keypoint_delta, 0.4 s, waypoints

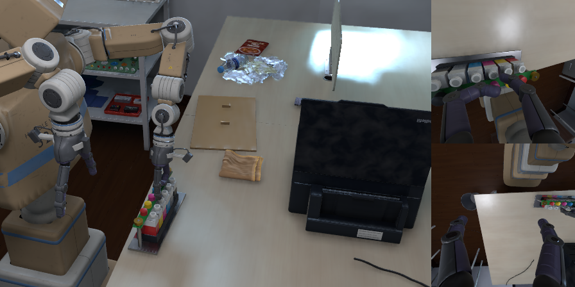R -280 708 900, 0 100 0, 25 0 97, 126, tips 0 -74 146, 0 74 147. L -142 964 1208, -8 94 -33, -23 -34 -91, 0, tips 0 1 147, 0 -12 109. Base. Camera 1094, 1 55 84, 100 -2 0

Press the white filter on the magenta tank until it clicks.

R501500501499500500499500500t500500500i500500500 L504511516501500500501500500t500499499i500500500 B500500500
